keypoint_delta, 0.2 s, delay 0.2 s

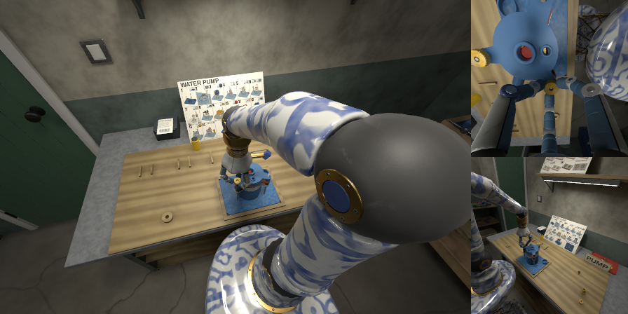R 5 533 346, 0 100 1, -36 1 -93, 20, tips 0 -16 147, 19 10 146, -14 8 146. Base. Camera 703, 0 77 64, 100 0 0

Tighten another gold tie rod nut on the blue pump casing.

R502500501509500469490499529t500512494i485493493m514492492 B500500500
